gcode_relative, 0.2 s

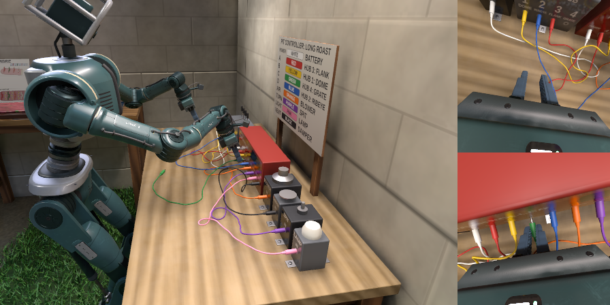R 594 32 50, 40 1 -92, 0 -100 -1, 10. L 450 307 131, 41 -1 -91, -1 -100 1, 26. Base. Camera 344 -1102 579, 17 90 -40, 98 -18 1

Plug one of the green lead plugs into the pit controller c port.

T1 G91 G1 X9.5 Y0.0 Z-0.1 A0.0 B0.0 C0.0 S0.3
